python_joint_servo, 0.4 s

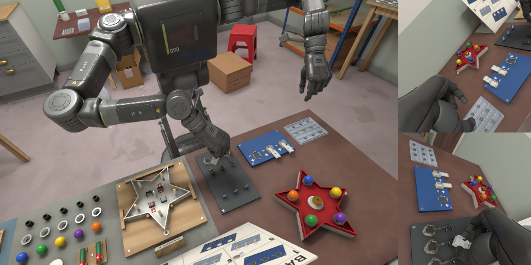R joints 75 38 -85 112 56 -58 33, 446 -37 873, -1 0 -100, 69 73 -1, 7, tips 15 32 124, 16 63 125, 7 44 66, -10 41 59, -21 41 54. L joints 113 88 -113 126 76 -53 22, 398 330 952, 0 0 -100, -94 35 0, 17, tips 15 -24 124, 15 -70 126, 6 -43 74, -10 -40 66, -21 -39 60. Torso joints 281. Base. Camera 817 -205 1420, -65 20 -74, 37 93 -8
right.servo_j([1.302, 0.659, -1.482, 1.957, 0.970, -1.005, 0.572])
right.gripper.move(0.007)
right.move_thumb(0.015, 0.032, 0.124)
right.move_index(0.016, 0.063, 0.125)
right.move_middle(0.007, 0.044, 0.066)
right.move_ring(-0.010, 0.041, 0.059)
right.move_little(-0.021, 0.041, 0.054)
left.servo_j([1.979, 1.536, -1.976, 2.202, 1.321, -0.917, 0.392])
left.gripper.move(0.017)
left.move_thumb(0.015, -0.024, 0.124)
left.move_index(0.015, -0.070, 0.126)
left.move_middle(0.006, -0.043, 0.074)
left.move_ring(-0.010, -0.040, 0.066)
left.move_little(-0.021, -0.039, 0.060)
torso.move(0.281)
base.move(0.000, 0.000, 0.000)

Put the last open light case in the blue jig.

right.servo_j([1.303, 0.645, -1.483, 1.937, 0.996, -0.982, 0.525])
right.gripper.move(0.000)
right.move_thumb(0.016, 0.037, 0.123)
right.move_index(0.016, 0.058, 0.124)
right.move_little(-0.021, 0.040, 0.054)
left.move_little(-0.022, -0.039, 0.059)
